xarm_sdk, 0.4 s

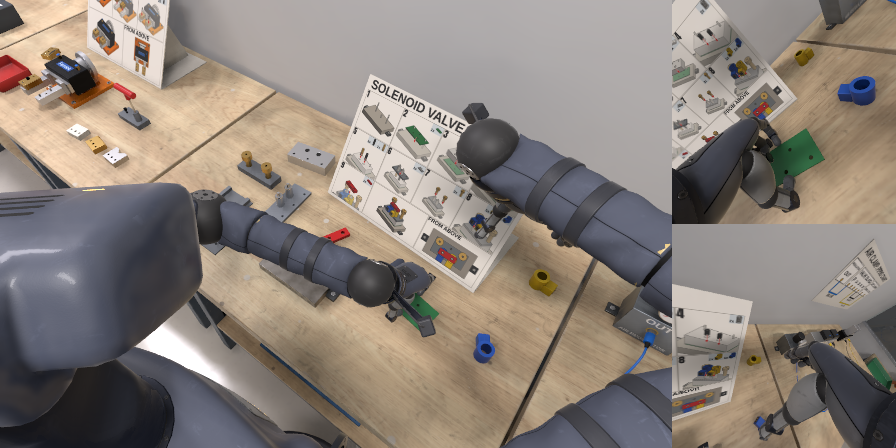R 543 -255 252, 0 0 -100, 50 -87 0, 96, tips 15 -12 123, 21 106 124, 4 106 125, -13 107 122, -28 104 102. L 463 -126 29, 0 0 -100, -93 36 0, 31, tips 16 -15 108, 16 -78 109, 6 -45 65, -10 -42 58, -22 -41 53. Base. Camera 62 -182 799, 54 28 -79, 43 -90 -3
right.set_servo_cartesian([542.9, -255.1, 251.6, -179.9, -0.2, 30.0])
right.set_gripper_position(850)
right.move_thumb(15.0, -12.0, 123.1)
right.move_index(21.1, 105.6, 124.2)
right.move_middle(4.0, 106.2, 125.3)
right.move_ring(-12.5, 106.7, 121.6)
right.move_little(-28.1, 104.4, 102.2)
left.set_servo_cartesian([463.3, -126.4, 28.5, -180.0, 0.1, -111.3])
left.set_gripper_position(276)
left.move_thumb(15.8, -15.3, 108.3)
left.move_index(15.8, -78.4, 109.1)
left.move_middle(6.0, -44.6, 64.9)
left.move_ring(-10.0, -42.2, 58.0)
left.move_little(-21.7, -40.8, 52.6)
base.move(0.0, 0.0, 0.0)

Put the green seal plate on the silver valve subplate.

right.set_servo_cartesian([542.7, -255.3, 251.5, -180.0, -0.2, 30.0])
left.set_servo_cartesian([461.8, -101.5, 42.0, -180.1, 0.0, -129.3])
left.set_gripper_position(139)
left.move_thumb(15.9, -23.8, 106.7)
left.move_index(16.7, -71.0, 107.1)
left.move_middle(6.0, -44.5, 63.8)
left.move_ring(-10.1, -42.7, 56.9)
left.move_little(-21.7, -41.8, 50.8)
base.move(0.2, 0.0, 0.0)
